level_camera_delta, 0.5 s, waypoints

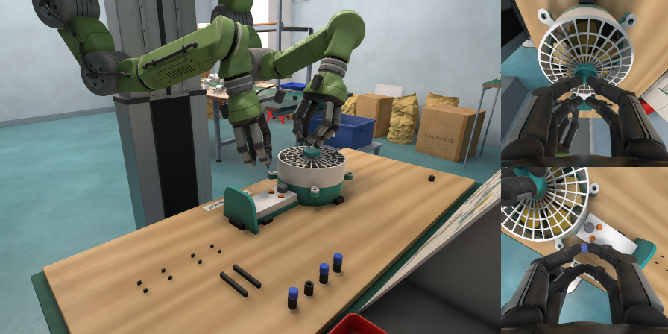R 16 239 652, 25 96 -8, -25 -1 -97, 6, tips 18 -11 145, 18 11 146, -18 5 145, -18 -5 145. L 131 206 687, -31 91 -28, 67 0 -74, 4, tips 19 10 147, 18 -10 146, -18 -10 146, -18 10 146. Base. Camera 351, -1 37 93, 100 2 0

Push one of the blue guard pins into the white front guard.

R492518544501477500494t500526484i500462474m500465475r500534475 L500501501501499499501t500501500i500500500m500500500r500500500 B500500500
